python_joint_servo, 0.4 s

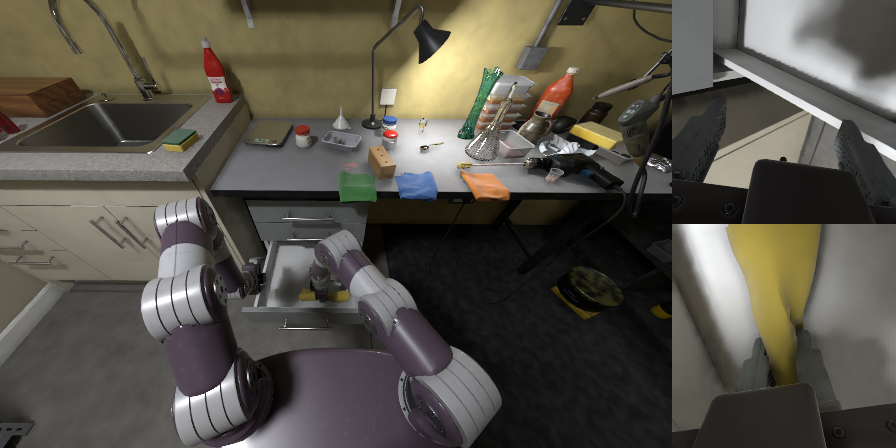R joints -34 87 -10 84 0 18 -56, 427 55 377, 0 0 -100, 100 0 0, 22. L joints 22 45 28 115 -19 -48 -94, 458 289 522, 65 0 -76, -76 0 -65, 94. Torso joints 417. Base. Head 0 48. Camera 20 1 1291, 67 0 -74, 0 -100 0
right.servo_j([-0.586, 1.525, -0.167, 1.467, -0.003, 0.311, -0.980])
right.gripper.move(0.022)
left.servo_j([0.376, 0.784, 0.489, 2.005, -0.325, -0.833, -1.643])
left.gripper.move(0.094)
torso.move(0.417)
base.move(0.000, 0.000, 0.000)
head.move(-0.002, 0.838)

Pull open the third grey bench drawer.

right.servo_j([-0.585, 1.514, -0.163, 1.472, 0.010, 0.320, -0.991])
right.gripper.move(0.046)
left.servo_j([0.377, 0.784, 0.488, 2.004, -0.329, -0.830, -1.640])
left.gripper.move(0.034)
